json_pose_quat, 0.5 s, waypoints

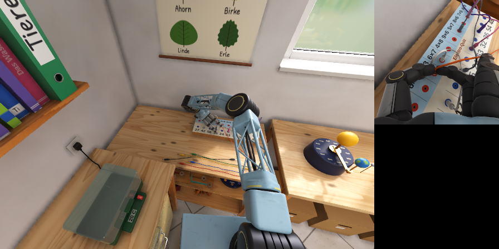R 920 50 80, 16 -70 -70, -95 -30 8, 0, tips 0 -14 158, 30 107 171, 0 7 158, -30 114 165. Base. Camera 20 207 932, 70 4 -72, 5 -100 0
{"arm": {"position": [0.920, 0.050, 0.080], "rotation": [0.260, 0.753, -0.530, 0.290], "gripper": 0.000, "thumb": [0.000, -0.014, 0.158], "index": [0.030, 0.107, 0.171], "middle": [0.000, 0.007, 0.158], "ring": [-0.030, 0.114, 0.165]}, "base": [0.000, 0.000, 0.000]}

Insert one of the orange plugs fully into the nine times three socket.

{"arm": {"position": [0.920, 0.049, 0.064], "rotation": [0.261, 0.754, -0.529, 0.288], "thumb": [0.000, 0.000, 0.149], "index": [0.030, 0.109, 0.169], "middle": [0.000, -0.012, 0.146], "ring": [-0.030, 0.101, 0.173]}, "base": [0.000, 0.000, 0.001]}
